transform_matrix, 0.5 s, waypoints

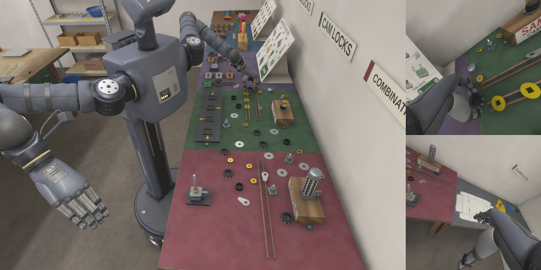R 330 -500 273, 0 0 -100, 100 9 0, 96, tips 15 -12 123, 21 106 124, 4 106 125, -13 107 122, -28 104 102. L 199 570 18, 0 0 -100, -77 -64 0, 32, tips 15 -24 124, 24 -71 125, 6 -71 125, -10 -40 57, -21 -40 52. Camera 759 -568 753, -48 58 -66, 79 60 -5
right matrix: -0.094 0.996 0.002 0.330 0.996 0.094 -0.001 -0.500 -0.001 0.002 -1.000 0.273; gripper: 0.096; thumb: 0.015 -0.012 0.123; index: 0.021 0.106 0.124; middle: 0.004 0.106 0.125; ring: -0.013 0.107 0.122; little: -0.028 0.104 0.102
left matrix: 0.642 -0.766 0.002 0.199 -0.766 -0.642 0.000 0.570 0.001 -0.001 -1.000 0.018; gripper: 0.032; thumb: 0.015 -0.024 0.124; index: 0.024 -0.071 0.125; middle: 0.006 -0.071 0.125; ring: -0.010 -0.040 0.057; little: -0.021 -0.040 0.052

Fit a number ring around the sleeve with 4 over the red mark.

left matrix: 0.556 -0.831 0.002 0.227 -0.831 -0.556 0.001 0.544 0.000 -0.003 -1.000 0.070; gripper: 0.017; thumb: 0.016 -0.031 0.123; index: 0.024 -0.068 0.124; middle: 0.006 -0.068 0.124; ring: -0.010 -0.042 0.056; little: -0.021 -0.041 0.052
